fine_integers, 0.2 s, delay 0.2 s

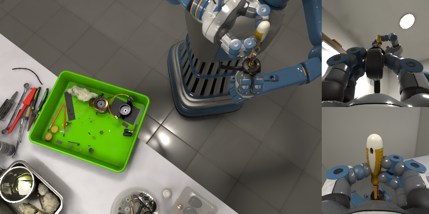R 426 -172 462, 74 67 4, 66 -71 -25, 11, tips 0 -17 107, 16 17 109, -15 15 108. L 432 -132 315, 9 -19 98, -98 17 12, 23, tips 0 23 115, 15 -22 117, -15 -22 117. Camera 687 -402 901, -31 4 -95, 14 99 0
42555,-17202,46154,-17490,-4387,-16502,1117,0,-1741,10671,1587,1723,10875,-1498,1548,10801,43159,-13238,31541,2191,-544,13785,2253,0,2295,11526,1534,-2191,11694,-1507,-2245,11683

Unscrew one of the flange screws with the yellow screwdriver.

42655,-17271,46086,-16474,-5529,-15783,50,0,-734,9948,1551,875,10328,-1553,849,10332,43345,-14630,31358,2315,400,4848,726,0,689,10619,633,-973,11058,-499,-947,10991
